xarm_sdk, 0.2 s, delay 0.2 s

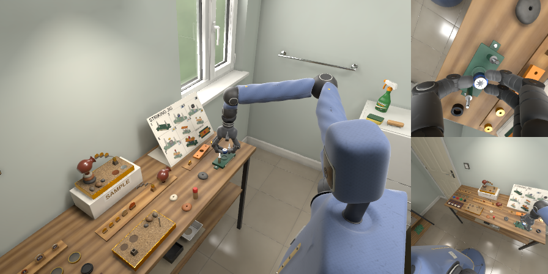R 676 -519 64, 4 4 -100, 90 43 5, 19, tips 0 -22 158, 15 19 160, -15 20 160. Base. Camera 120 515 995, 45 -68 -58, -83 -55 0
arm.set_servo_cartesian([676.4, -519.4, 63.8, 177.2, -1.1, 115.9])
arm.set_gripper_position(108)
arm.move_thumb(0.0, -22.4, 157.7)
arm.move_index(15.2, 19.2, 160.5)
arm.move_middle(-15.2, 19.6, 160.2)
base.move(0.0, 0.0, 0.0)

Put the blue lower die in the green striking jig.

arm.set_servo_cartesian([677.7, -518.2, 42.9, 177.7, -1.9, 115.9])
arm.set_gripper_position(26)
arm.move_thumb(0.0, -13.4, 154.7)
arm.move_index(15.2, 8.2, 154.5)
arm.move_middle(-15.2, 10.6, 155.2)
